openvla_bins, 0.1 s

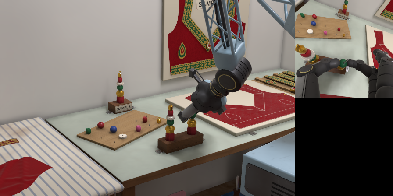R 146 52 1621, -35 44 82, 74 -41 54, 17, tips 0 -23 158, 30 96 176, 0 17 160, -30 95 176. Camera 696, 0 -94 -34

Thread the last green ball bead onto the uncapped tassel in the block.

128 128 128 128 128 128 29 128 128 128 128 128 128 128 128 128 128 128 128
